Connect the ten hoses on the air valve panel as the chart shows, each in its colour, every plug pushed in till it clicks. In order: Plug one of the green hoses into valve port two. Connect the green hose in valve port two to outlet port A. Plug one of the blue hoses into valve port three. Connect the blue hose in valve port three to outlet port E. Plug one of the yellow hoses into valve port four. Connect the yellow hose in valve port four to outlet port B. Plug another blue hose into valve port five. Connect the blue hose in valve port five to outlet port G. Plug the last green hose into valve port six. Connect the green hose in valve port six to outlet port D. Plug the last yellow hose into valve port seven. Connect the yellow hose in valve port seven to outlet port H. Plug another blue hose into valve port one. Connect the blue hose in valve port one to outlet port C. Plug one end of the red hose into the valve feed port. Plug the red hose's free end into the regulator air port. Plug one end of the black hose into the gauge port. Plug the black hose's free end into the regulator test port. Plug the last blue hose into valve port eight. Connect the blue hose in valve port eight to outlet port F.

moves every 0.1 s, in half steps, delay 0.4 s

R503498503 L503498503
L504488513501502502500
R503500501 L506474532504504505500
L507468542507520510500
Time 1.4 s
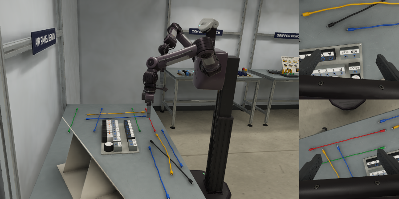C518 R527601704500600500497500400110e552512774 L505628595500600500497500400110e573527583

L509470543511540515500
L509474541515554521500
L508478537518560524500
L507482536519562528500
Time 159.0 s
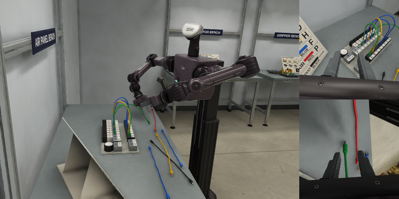C518 R503666698546579459586449497033e512576779 L497599551431547555562499578033e618544544

hold
hold
hold
hold
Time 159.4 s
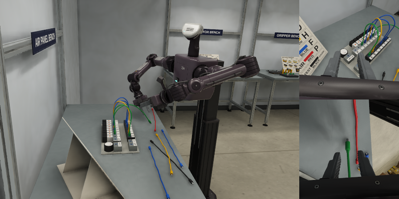C518 R503666698546579459586449497033e512576779 L497599551431547555562499578033e618544544

hold
hold
hold
hold
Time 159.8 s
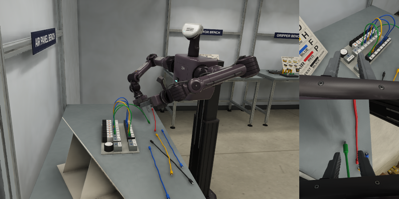C518 R503666698546579459586449497033e512576779 L497599551431547555562499578033e618544544

hold
hold
hold
hold
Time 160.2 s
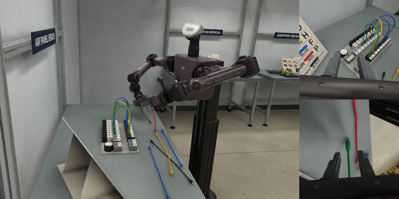C518 R503666698546579459586449497033e512576779 L497599551431547555562499578033e618544544

R504512492500504500500
R509524481500506500500
R511532476500506500500
R513534475500506500500
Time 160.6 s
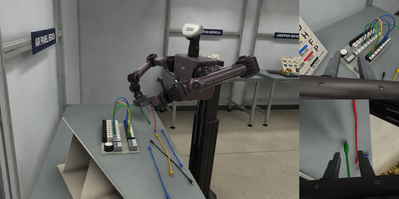C518 R503666698546579459586449497033e512576779 L497599551431547555562499578033e618544544

R512530479500504500500
R514524485
R512520490498502501500
R510516493
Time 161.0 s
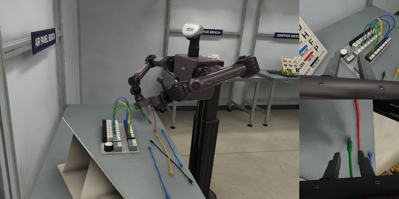C518 R505672692544579458586449493033e509579777 L497599551431547555562499578033e618544544

R508512493e489500493
R507508496
R503506497
R506504498
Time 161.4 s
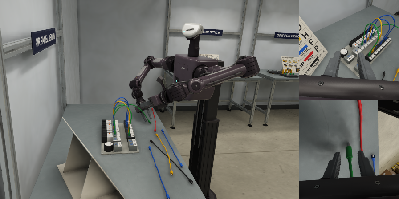C518 R508677690544579457585449493033e507581775 L497599551431547555562499578033e618544544

R504502501
R503500501
hold
R501498502500500500467
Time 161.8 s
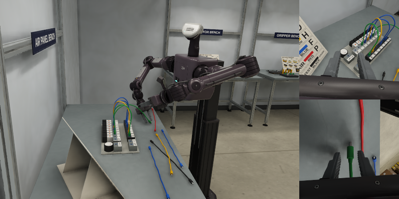C518 R508679688544579457585449493033e506581774 L497599551431547555562499578033e618544544

hold
hold
hold
hold
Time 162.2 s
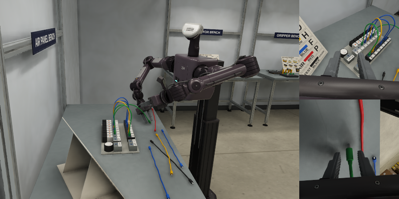C518 R509679689544579457585449493033e506581774 L497599551431547555562500578033e618544544

hold
hold
hold
hold
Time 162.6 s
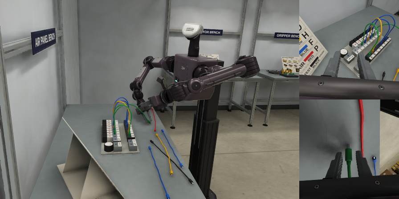C518 R509679689544579457585449493013e506581774 L497599551431547555562499578033e618544544

hold
R498484488
R494470473501502502500
R486470450501510510500
R477478427500520519500
R471486415498534528500
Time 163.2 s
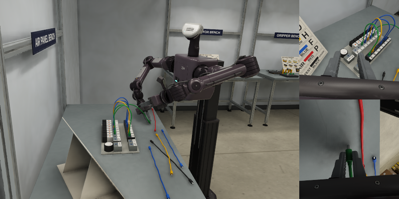C518 R508678687544579456585449492012e506581774 L497599551431547555562500578033e618544544

R467490408498548532500
R464492413497556530500
R460492420496558528500
R459492429496558528500e459538448
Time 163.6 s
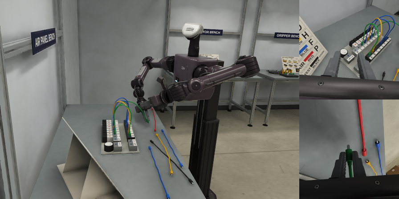C518 R503673673526584452589460479012e503582772 L497599551431547555562499578033e618544544

R459492437498560526500
R457490444499560523500
R458488452501558523500
R459484463503552522500
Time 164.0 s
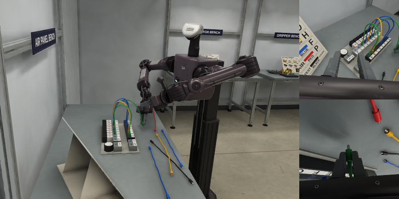C518 R494671652480583449576480438012e496589763 L497599551431547555562500578033e618544544

R461480470503546522500
R462478478504542520500
R457478490504540513500
R455482504505536509500
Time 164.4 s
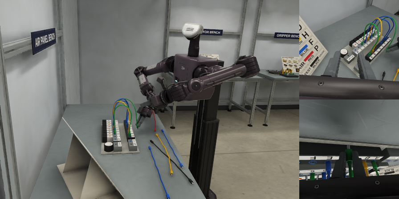C518 R484668642448577464546491412012e488604744 L497599551431547555562499578033e618544544

R463492509506524505500
R471504509507510502500
R483506507
hold
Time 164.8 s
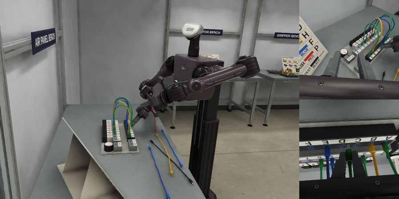C518 R476664639434573482523496403012e504629732 L497599551431547555562500578033e618544544

hold
hold
R501498502
R501500502
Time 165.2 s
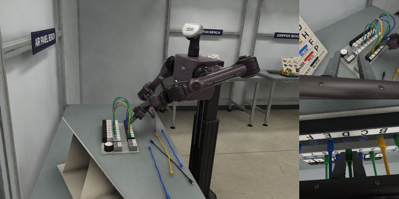C518 R472665640433573487518499402012e505631730 L497599551431547555562499578033e618544544

R499504504
R499506504
R499508504
R501508504
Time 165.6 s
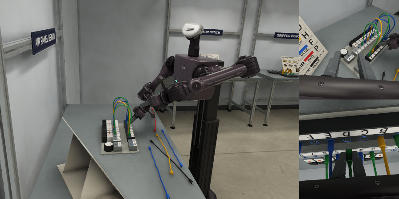C518 R472665640433573487519499402012e505631730 L497599551431547555562499578033e618544544

R501508504
R501508504
R501510502
R501508502
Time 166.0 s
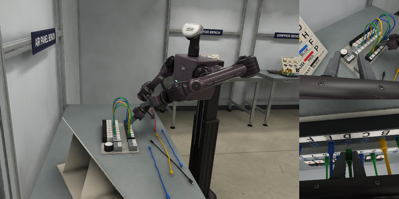C518 R472667641433573487519499402012e503628731 L497599551431547555562499578033e618544544

R501508502
R501510502
R501512502499500498500
R501512502
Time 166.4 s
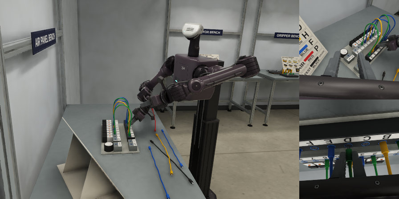C518 R471669641433573487518499402012e500626731 L497599551431547555562499578033e618544544

R501514502
R501518504
R501520504
R501518502
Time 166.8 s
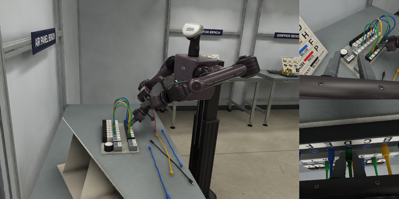C518 R471670641433573487518499402012e498624731 L497599551431547555562500578033e618544544

R501522504
R501524504
R501520504
R501516504
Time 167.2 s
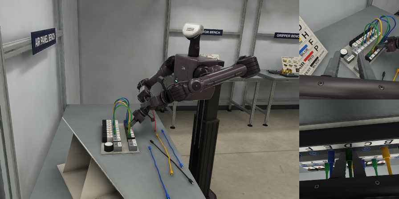C518 R471671641432572487518499402012e496622730 L497599551431547555562500578033e617544544

R501510502
R503506501
hold
hold
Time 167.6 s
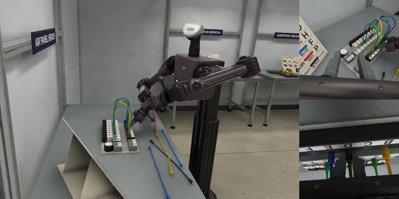C518 R471671641432572486518499402012e496622730 L497599551431547555562500578033e617544544

R503500501e500502494
R503496501499500498515e505506494
R503494501499500498512e503508497
Re500504500
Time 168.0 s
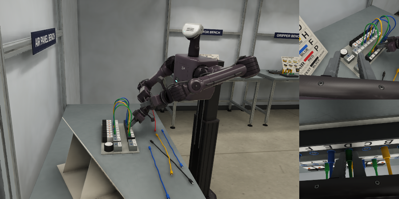C518 R471671641433573487518499402012e497624730 L497599551431547555562499578033e618544544

hold
R504498505
R510488505
R520476504e535534499
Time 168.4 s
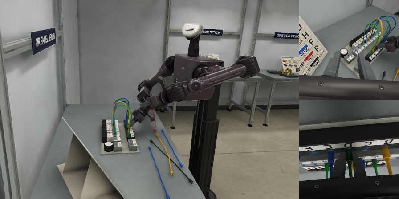C518 R471671641433573487518499402027e498625730 L497599551431547555562499578033e618544544

R533460506e563552499
R542446508499498503500e576554495
R545440496497492503500
R540438475495484504500
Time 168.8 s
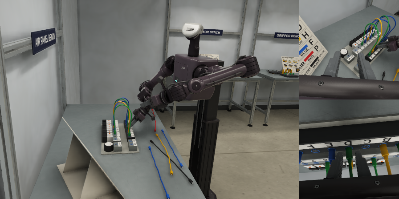C518 R474668641434574487518499402024e503629731 L497599551431547555562499578033e618544544

R534432447494468506500
R528422428495454510500
R524418423497444516500
R523420426498440521500
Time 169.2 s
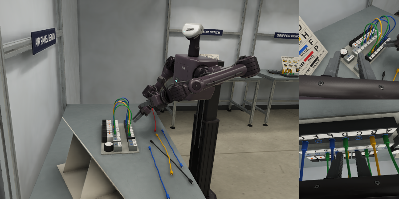C518 R483655639434572480525497403024e517638729 L497599551431547555562500578033e618544544

R521424433502438527500e430462478
R518430444506440532500e410436495
R517438453509442535500e388402510
R513444462512444538500
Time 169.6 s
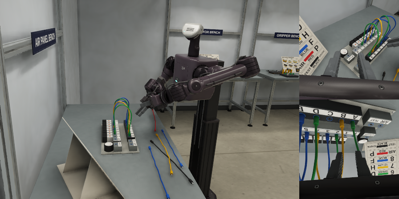C518 R488638622440564453562500421024e512637720 L497599551431547555562499578033e618544544

R510452472513446540500
R507456477513448542500
R503460482514450546500
R500466487515452548500
